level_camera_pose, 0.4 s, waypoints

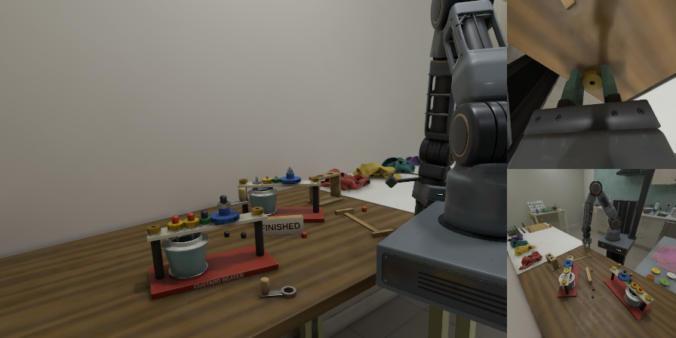R 442 330 828, -13 99 1, 9 0 100, 31. Base. Camera 365, -1 19 98, 100 6 0
R610583457487599501509500600031 B500500500

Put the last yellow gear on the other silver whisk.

R594568464486599501509500600025
